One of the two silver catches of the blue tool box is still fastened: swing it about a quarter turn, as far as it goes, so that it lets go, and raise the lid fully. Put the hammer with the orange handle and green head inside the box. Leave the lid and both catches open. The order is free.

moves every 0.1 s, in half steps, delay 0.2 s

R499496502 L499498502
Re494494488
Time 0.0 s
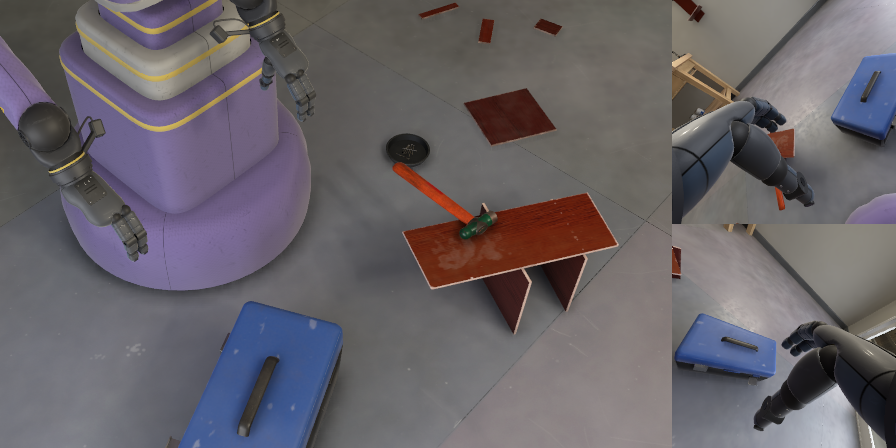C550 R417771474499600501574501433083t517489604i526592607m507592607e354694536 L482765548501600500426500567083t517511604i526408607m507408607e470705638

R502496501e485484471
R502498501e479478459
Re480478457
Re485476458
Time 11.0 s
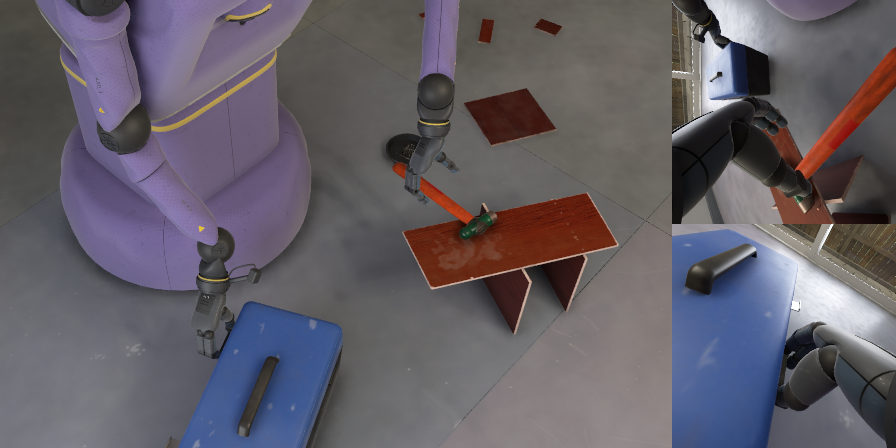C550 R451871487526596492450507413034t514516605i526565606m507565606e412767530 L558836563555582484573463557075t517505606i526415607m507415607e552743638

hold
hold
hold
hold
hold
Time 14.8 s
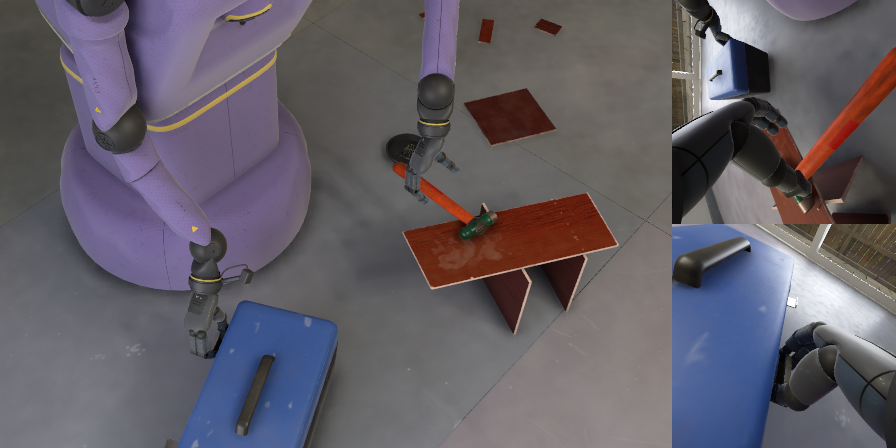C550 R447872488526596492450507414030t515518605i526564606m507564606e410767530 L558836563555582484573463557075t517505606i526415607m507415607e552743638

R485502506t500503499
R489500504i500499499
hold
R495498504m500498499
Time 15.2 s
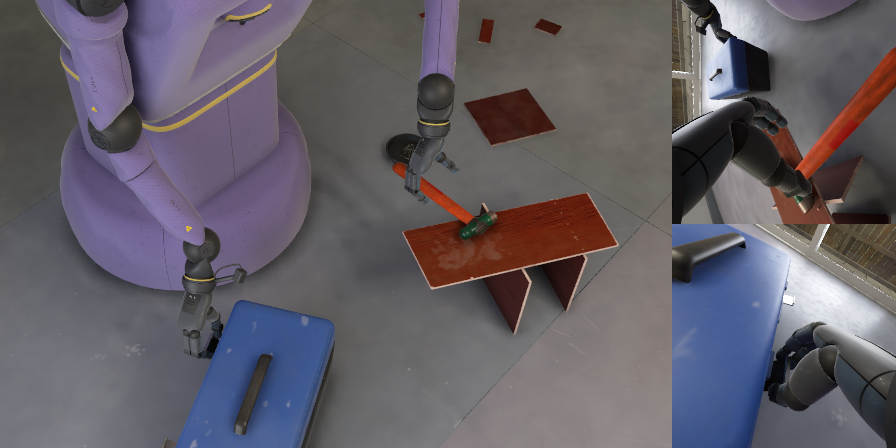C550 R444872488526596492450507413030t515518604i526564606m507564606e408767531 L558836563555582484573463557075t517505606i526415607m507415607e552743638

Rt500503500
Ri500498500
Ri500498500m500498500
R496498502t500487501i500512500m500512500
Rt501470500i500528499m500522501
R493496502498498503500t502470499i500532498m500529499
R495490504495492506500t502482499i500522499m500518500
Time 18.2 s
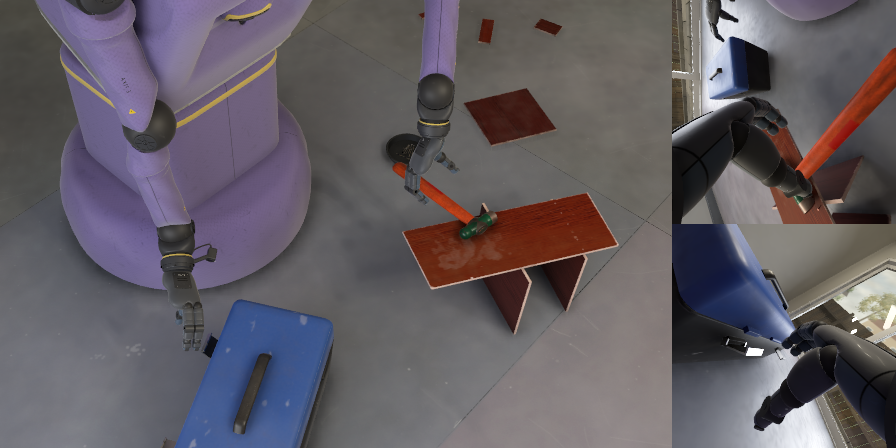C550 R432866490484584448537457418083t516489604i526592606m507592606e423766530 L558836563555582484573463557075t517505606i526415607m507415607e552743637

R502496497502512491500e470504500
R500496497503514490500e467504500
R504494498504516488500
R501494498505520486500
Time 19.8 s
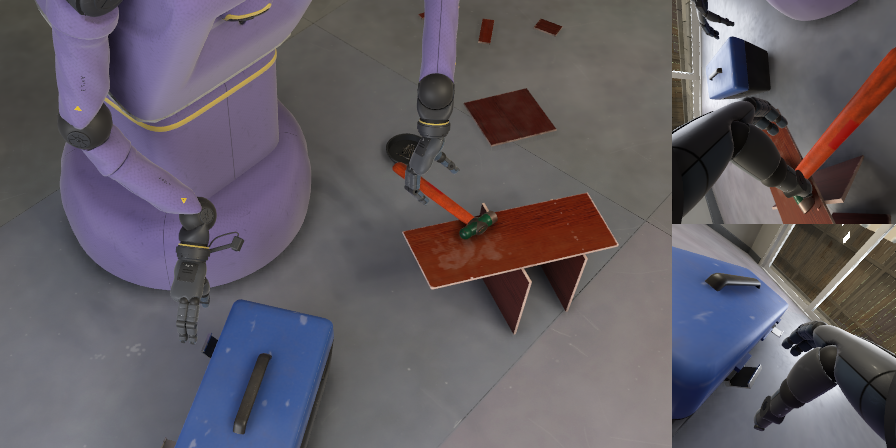C550 R438859493501597475479476405083t516489604i526592606m507592606e396765530 L558836563555582484573463557075t517505606i526415607m507415607e552743637

R508484509507504490500
R506486505505502494500
R505490504504502495500
hold
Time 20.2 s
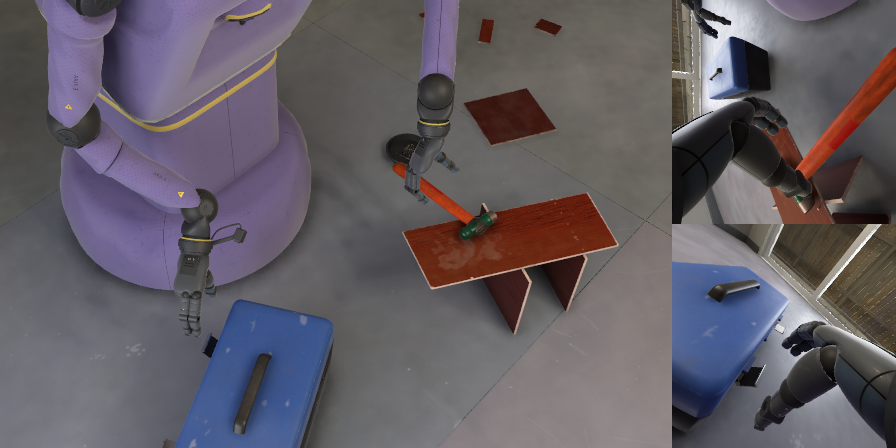C550 R441855496508598482473484405083t516489604i526592606m507592606e390764530 L558836563555582484573463557075t517505606i526415607m507415607e552743638

hold
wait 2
R501496498504504495500
R506496499507512490500
R510494497513524480500
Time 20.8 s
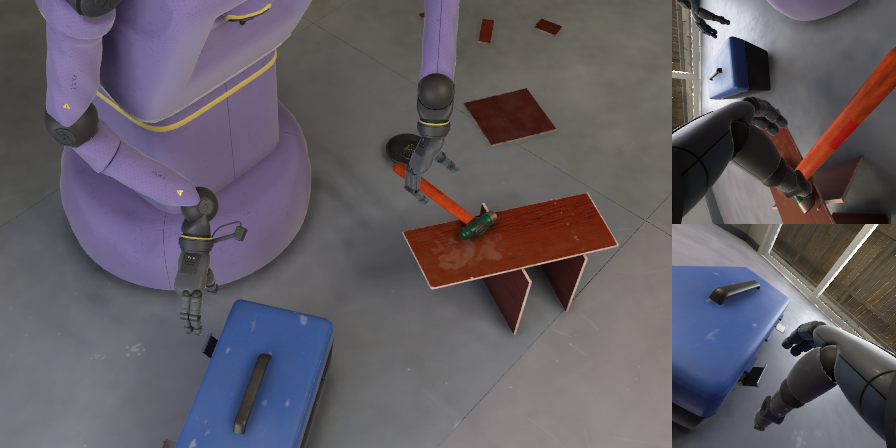C550 R441855496509598483473486405083t516489604i526592606m507592606e390763531 L558836563555582484573463557075t517505606i526415607m507415607e552743638

R515490494520532470500
R515488491525540464500
R514486488528544461500e490496497
R514486488528546461500e489496494
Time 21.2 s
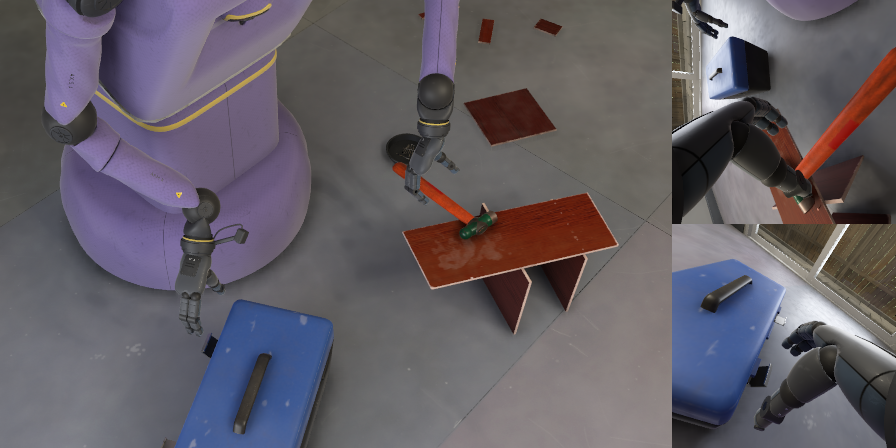C550 R444854495523597491453503412083t516489604i526592606m507592606e388763532 L558836563555582484573463557075t517505606i526415607m507415607e552743638

R511488486529544462500
R508490483531544460500
R505488481529546459500
R502490481528548461500
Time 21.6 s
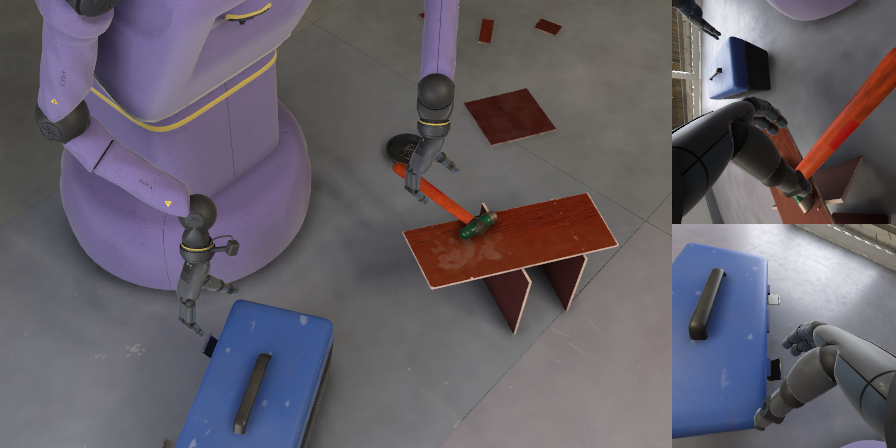C550 R447852493546589499434533432083t516489604i526592606m507592606e386762531 L558836563555582484573463557075t517505606i526415607m507415607e552743637

R498492483528546461500
R496496482529544459500e484494485
R496500482529544459500e486494479
R499516482528544464500e498500476
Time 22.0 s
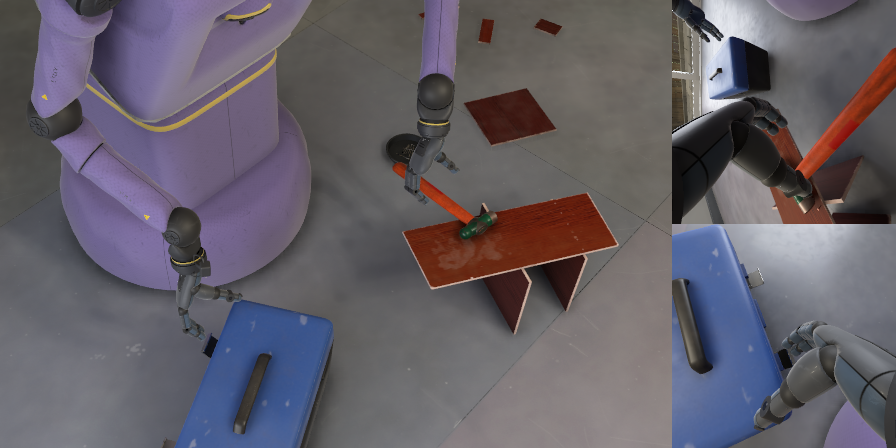C550 R449849489572569494432568471083t516489604i526592606m507592606e382760531 L558836563555582484573463557075t517505606i526415607m507415607e552743637

R502532484526540467500
R501538486518528473500
R496536492511518483500
R491536498506510492500
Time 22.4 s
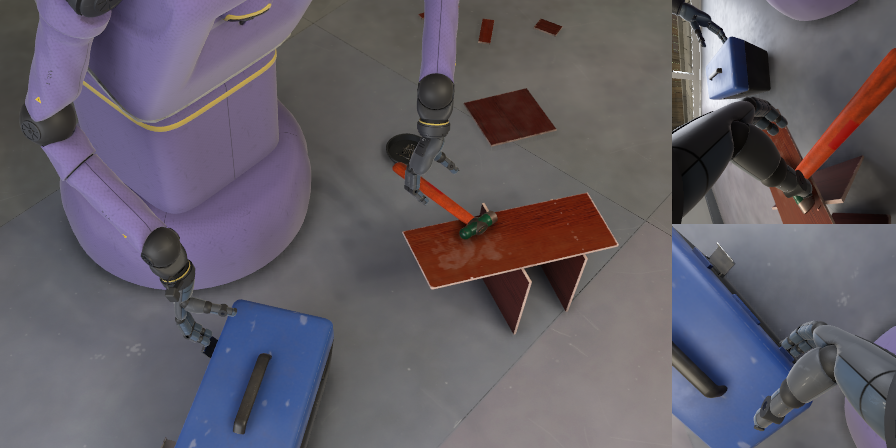C550 R449853485583553483447585503083t516489604i526592606m507592606e382761527 L558836563555582484573463557075t517505606i526415607m507415607e552743638

R488536503
R489530504
R493522502
R496512499
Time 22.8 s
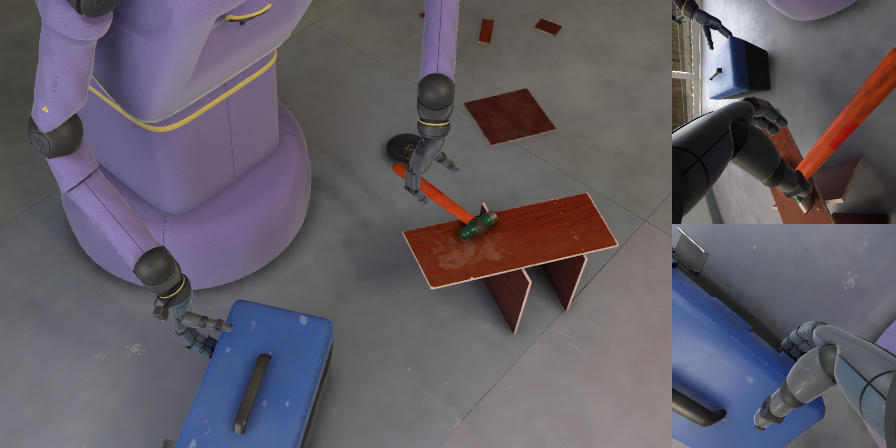C550 R448861484586547478455588512083t516489604i526592606m507592606e386762521 L558836563555582484573463557075t517505606i526415607m507415607e552743638

hold
hold
hold
R500502503
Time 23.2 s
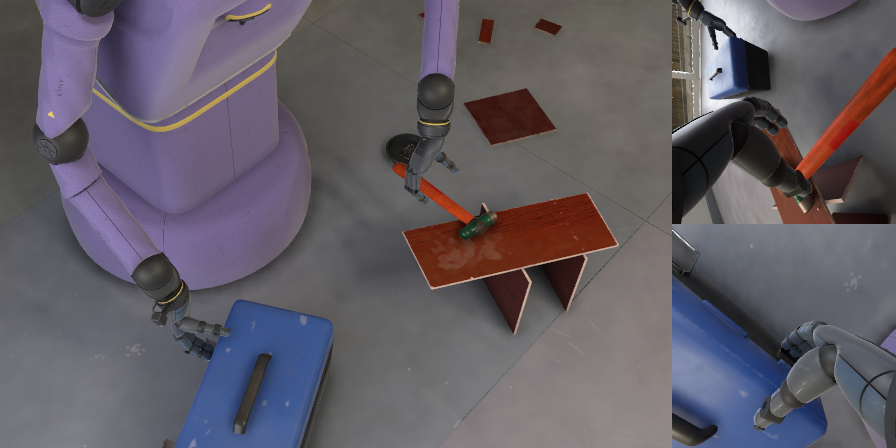C550 R447865484586547478455588512083t516489604i526591607m507591607e388762519 L558836563555582484573463557075t517505606i526415607m507415607e552743638

R500504503
Ri500503499m500503499
Ri500505499m500505499
Ri500506499m500506499
Ri500507499m500507499
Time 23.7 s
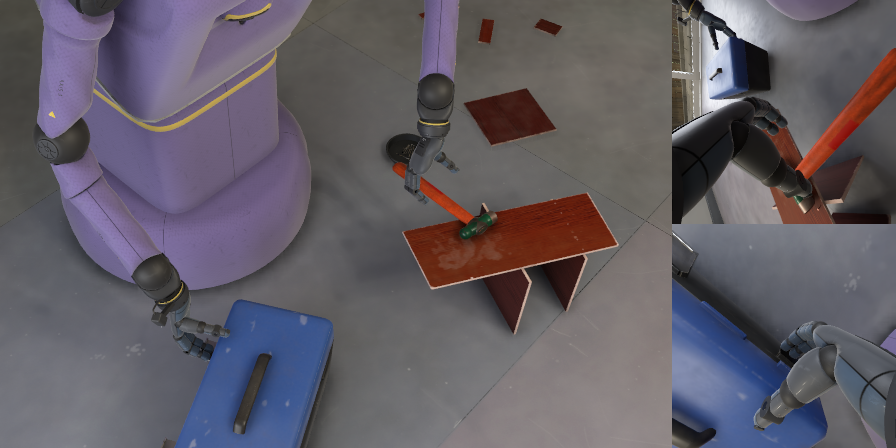C550 R446865484585548478454588512083t517489604i526588607m507588607e388762519 L558836563555582484573463557075t517505606i526415607m507415607e552743637

R500498503i500508498m500508498
R500490503i500508498m500508498
R496482502i500508498m500508498
R492480491
R491484475498498499500i500501500m500501500
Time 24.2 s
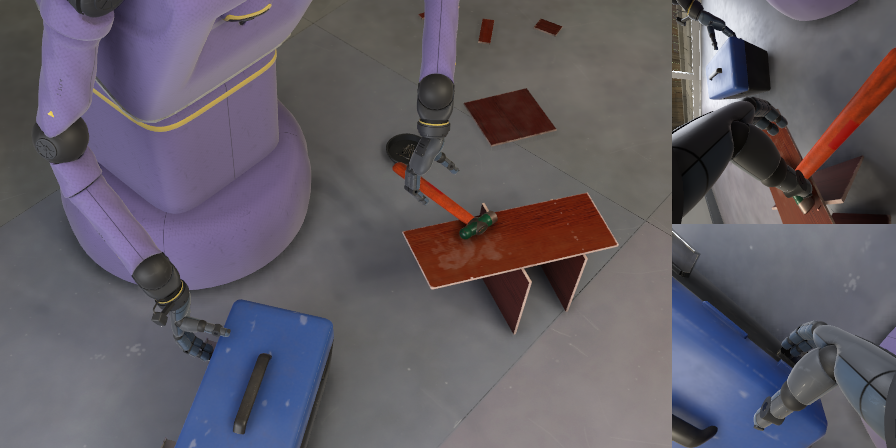C550 R446864484585548478454588512083t517489604i526593606m507593606e388762519 L558836563555582484573463557075t517505606i526415607m507415607e552743637

R491492455i500497501m500497501
R490502441500498500500i500496501m500496501
R490506437i500496501
R494504440m500498500
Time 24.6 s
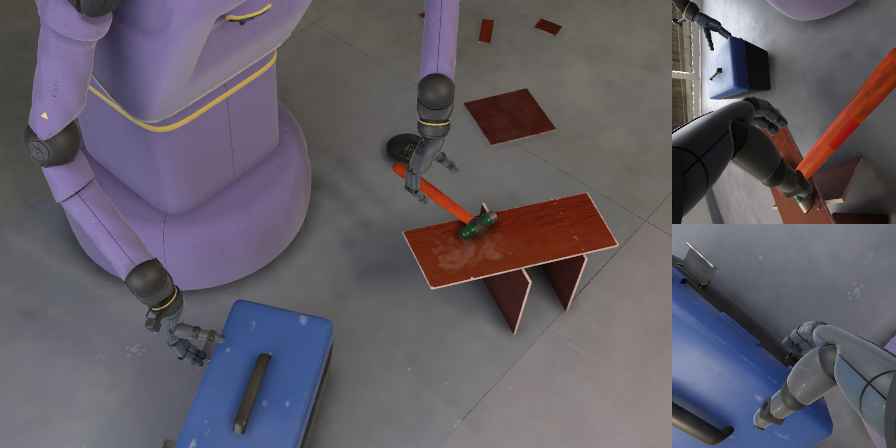C550 R444862477586547479454588511083t517489604i526595606m507595606e386761516 L558836563555582484573463557075t517505606i526415607m507415607e552743638

R499502452i500499500e532496459
R500502467
R499500484
R500498497
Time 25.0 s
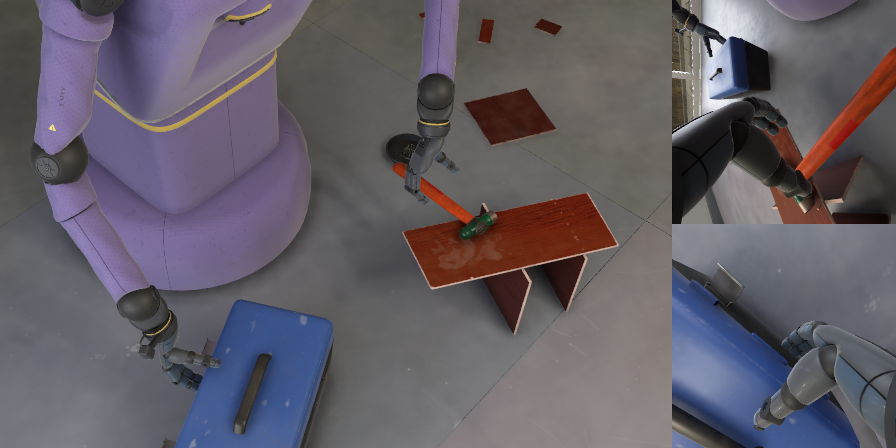C550 R443864464586547479454588511083t517489604i526592606m507592606e392760504 L558836563555582484573463557075t517505606i526415607m507415607e552743638

hold
hold
R508496499
R516496495
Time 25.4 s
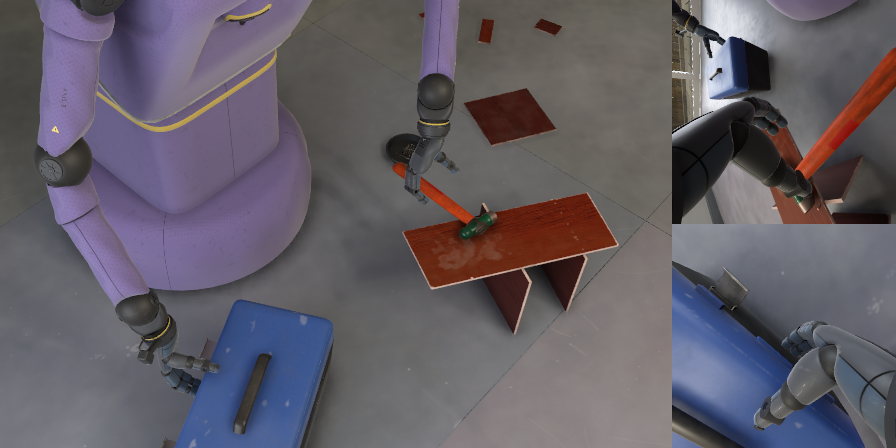C550 R443864464586547479454588511083t517489604i526592606m507592606e393760504 L558836563555582484573463557075t517505606i526415607m507415607e552743638

R516496495
R511494499
R507488500
R503482500
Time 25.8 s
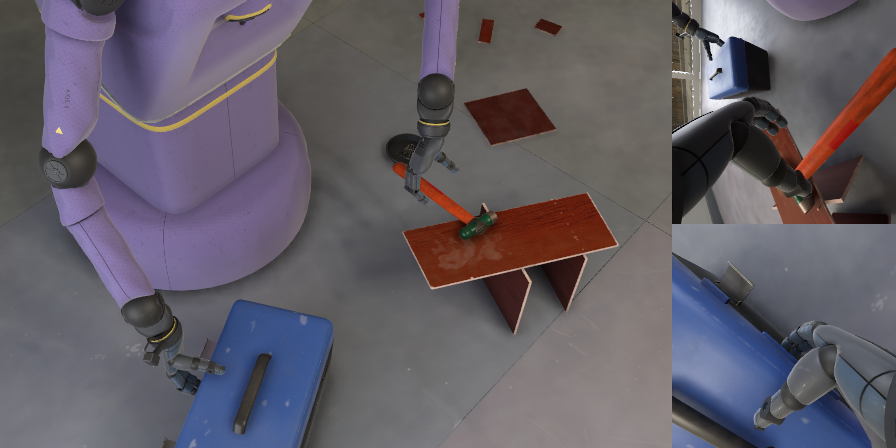C550 R446864463586547479454588511083t517489604i526592606m507592606e395760503 L558836563555582484573463557075t517505606i526415607m507415607e552743638

R504470501
R507458500
R512440497i500497501m500497501
R518426496
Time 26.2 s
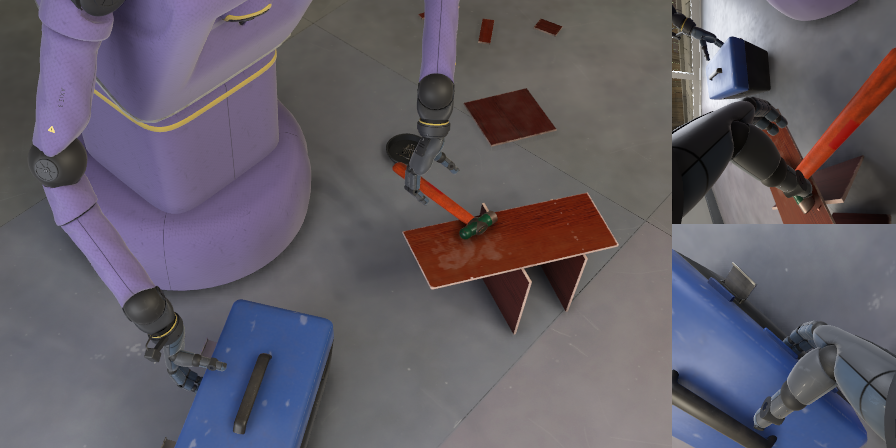C550 R447860463585548479454588511083t517489604i526595606m507595606e391759503 L558836563555582484573463557075t517505606i526415607m507415607e552743638

R526412495i500496501m500496501
R533404493i500496501m500496501e470494525
R546400490i500496501m500496501e492508540
R555404487i500495501m500496501e513516533
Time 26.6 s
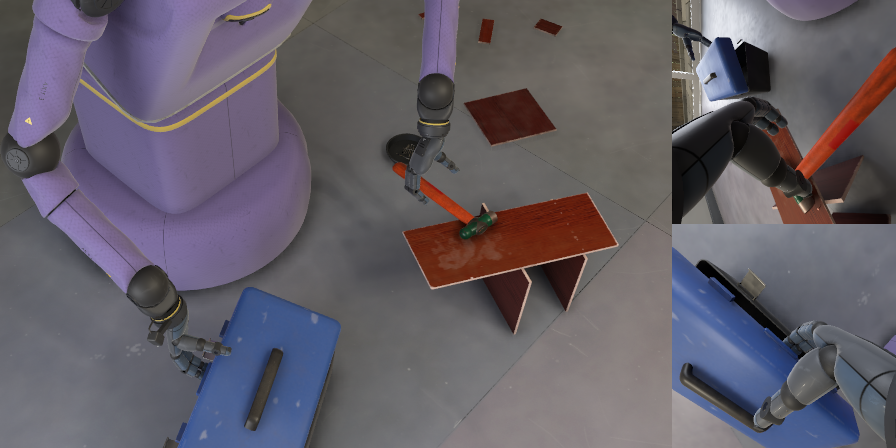C550 R451844462585548479453588511083t517489604i526594606m507594606e381756504 L558836563555582484573463557075t517505606i526415607m507415607e552743638

R562410485m500496501e532522524
R568420484e551526519
R569434485e560526511
R569444485
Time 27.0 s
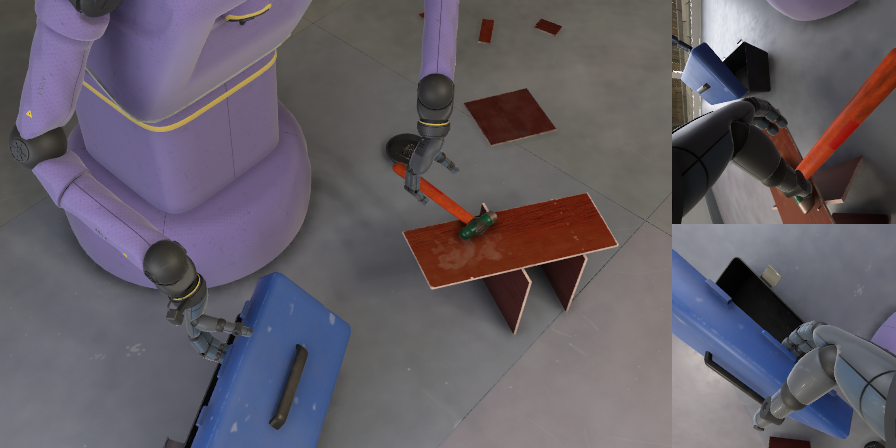C550 R462825459585548479454588511083t517489604i526591607m507591607e381758511 L558836563555582484573463557075t517505606i526415607m507415607e552743638

R561458486i500499500m500501500e556514490
R555466487i500500501e561514499
R551474489i500501500m500502500e560510498
R554478489i500502500
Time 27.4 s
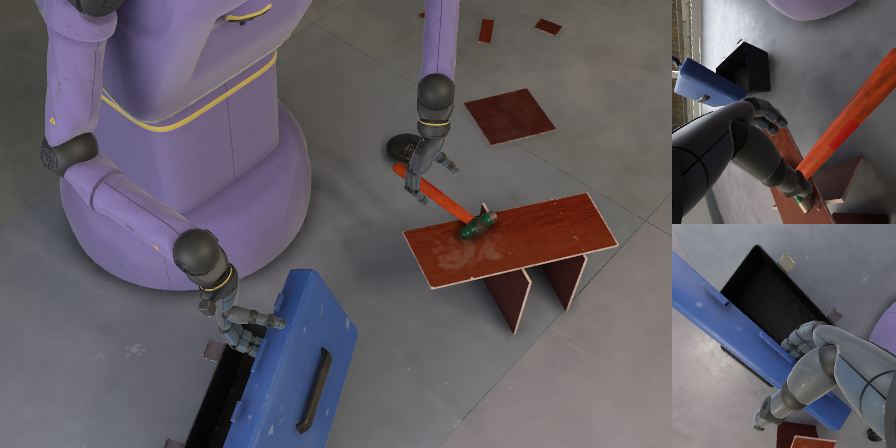C550 R477815455586547479454588511083t517489604i526590607m507590607e393762511 L558836563555582484573463557075t517505606i526415607m507415607e552743638

R565480484
R572484482
R579486483e572492465
R579492483e569486462
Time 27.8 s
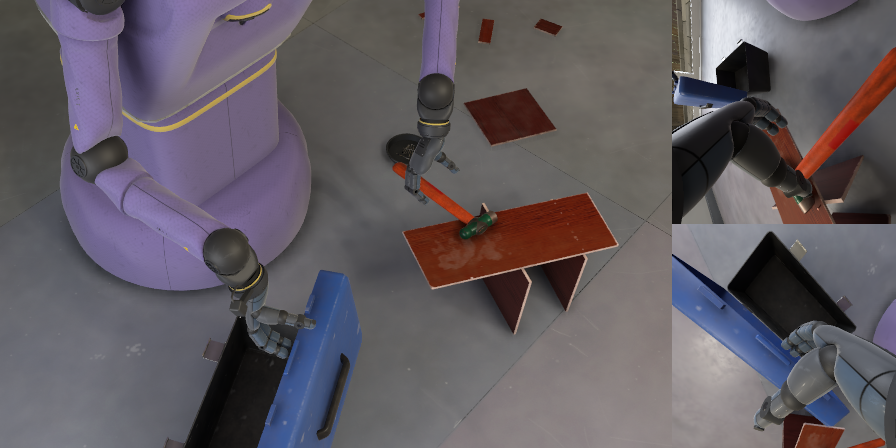C550 R490811452586547479454588511083t517489604i526591607m507591607e406764509 L558836563555582484573463557075t517505606i526415607m507415607e552743638

R567498486e563486470
R550502488e552488482
R528500494e531492489
hold
